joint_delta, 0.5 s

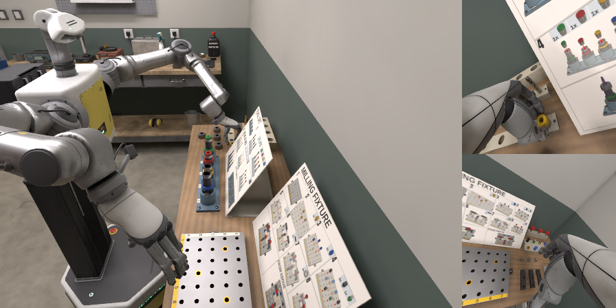R joints 46 133 -61 108 -82 43 -141, 413 -618 294, 0 0 -100, 81 -59 0, 104, tips 9 -10 133, 25 112 135, 7 113 135, -11 113 131. L joints 86 57 -100 101 -129 56 -88, 646 214 41, 0 0 -100, -98 -19 0, 29, tips 15 -29 134, 25 -73 136, 7 -74 136, -11 -75 131. Torso joints 687. Base. Camera 524 -953 735, 8 83 -55, 100 -10 0

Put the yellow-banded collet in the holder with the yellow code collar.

L494497499497492498505475t501489498i499511498m499507499r500513500 B500500500
